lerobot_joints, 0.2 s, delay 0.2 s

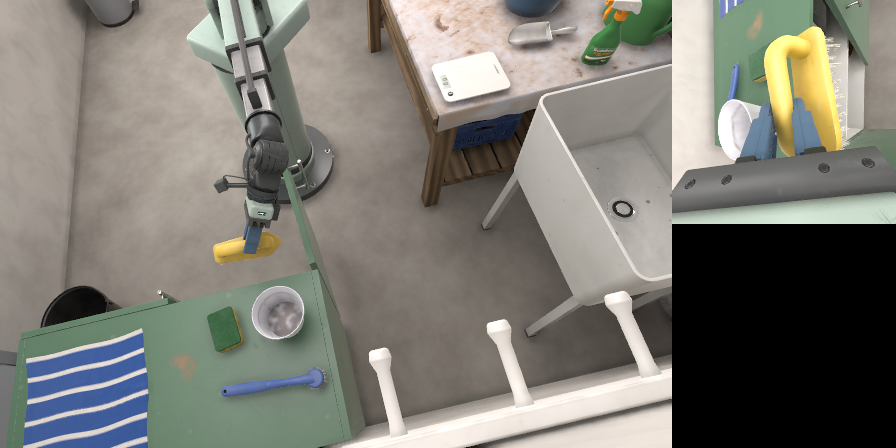R joints 42 97 103 103 -34 -65 -82, 578 -626 492, 4 -72 -69, -70 47 -53, 22. Camera 1011 -761 1346, -30 30 -90, 84 54 -10
{"j1.pos": 42.0, "j2.pos": 97.5, "j3.pos": 102.5, "j4.pos": 102.5, "j5.pos": -34.2, "j6.pos": -65.3, "j7.pos": -82.2, "grip.pos": 23}

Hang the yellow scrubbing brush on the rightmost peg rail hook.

{"j1.pos": 38.4, "j2.pos": 102.6, "j3.pos": 127.9, "j4.pos": 127.9, "j5.pos": -44.2, "j6.pos": -71.9, "j7.pos": -86.1, "grip.pos": 0}
